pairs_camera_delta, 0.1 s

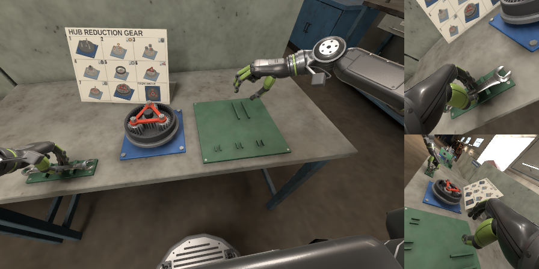R 142 -138 534, -40 50 77, -88 -45 -16, 45, tips 15 17 125, 24 77 125, 7 77 125, -10 40 66, -21 39 59. L -448 102 517, 1 65 76, 14 75 -64, 13, tips 15 -32 124, 24 -60 126, 6 -61 125, -10 -41 56, -22 -41 51. Base. Head -9 50. Camera 485, 0 -64 -77

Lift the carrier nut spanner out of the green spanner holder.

R: position x=+0 y=+0 z=+0 grip=+1 thumb thumb_x=+1 thumb_y=+0 thumb_z=+0 index index_x=+0 index_y=+1 index_z=+0 middle middle_x=+0 middle_y=+0 middle_z=+0 ring ring_x=+0 ring_y=+0 ring_z=-1 little little_x=+0 little_y=+0 little_z=+0 | L: position x=+0 y=-2 z=-2 grip=-13 thumb thumb_x=+2 thumb_y=-15 thumb_z=-5 index index_x=-1 index_y=+8 index_z=-2 middle middle_x=+0 middle_y=+7 middle_z=-2 ring ring_x=-1 ring_y=+0 ring_z=+0 little little_x=+0 little_y=-1 little_z=+0 | base forward=+0 left=+0 turn_left=+0.0
